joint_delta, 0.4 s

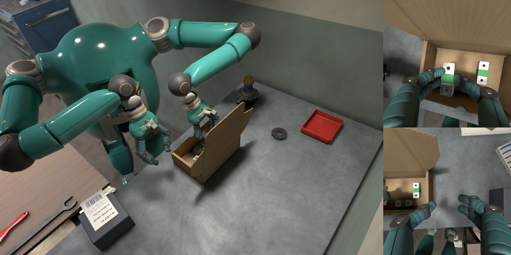R joints 95 33 -64 115 -110 94 -10, 413 36 1007, 36 12 -93, 33 -94 1, 41, tips 0 -30 146, 12 29 147, -12 29 147. L joints 84 68 -72 133 -106 101 16, 376 242 944, 20 30 -93, 41 -89 -20, 16, tips 0 19 144, 12 -12 146, -12 -16 146. Torso joints 474. Base. Camera 903 -45 1614, -64 26 -72, 47 88 -10

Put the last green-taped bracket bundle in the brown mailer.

Rt500500500i500500500m500500500 L438483457467400457482485t500475488i500518492m500523489 B500500500
